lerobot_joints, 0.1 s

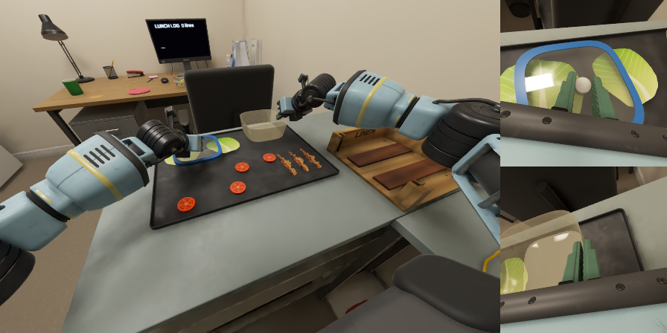R joints 132 48 -95 71 -103 44 35, 784 -375 89, 74 9 -67, -3 -99 -17, 3. L joints 117 8 -80 62 -131 46 36, 780 -35 42, 71 -37 -59, -46 -89 1, 22. Torso joints 249. Base. Head -22 41. Camera 241 -31 376, 70 -28 -66, -37 -93 0
{"right_j1.pos": 131.8, "right_j2.pos": 48.4, "right_j3.pos": -94.9, "right_j4.pos": 70.7, "right_j5.pos": -102.9, "right_j6.pos": 44.2, "right_j7.pos": 35.2, "right_grip.pos": 2, "left_j1.pos": 116.9, "left_j2.pos": 8.0, "left_j3.pos": -79.5, "left_j4.pos": 61.8, "left_j5.pos": -131.1, "left_j6.pos": 46.0, "left_j7.pos": 36.5, "left_grip.pos": 20, "t1.pos": 248.6, "forward.pos": 0.0, "left.pos": 0.0, "turn_left.pos": 0.0, "pan.pos": -21.6, "tilt.pos": 41.1}

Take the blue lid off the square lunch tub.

{"right_j1.pos": 128.9, "right_j2.pos": 48.1, "right_j3.pos": -94.8, "right_j4.pos": 70.7, "right_j5.pos": -103.9, "right_j6.pos": 41.2, "right_j7.pos": 35.6, "right_grip.pos": 0, "left_j1.pos": 120.8, "left_j2.pos": 9.9, "left_j3.pos": -77.5, "left_j4.pos": 65.5, "left_j5.pos": -129.0, "left_j6.pos": 52.2, "left_j7.pos": 37.5, "left_grip.pos": 13, "t1.pos": 249.0, "forward.pos": 0.0, "left.pos": 0.2, "turn_left.pos": 0.0, "pan.pos": -21.6, "tilt.pos": 41.1}
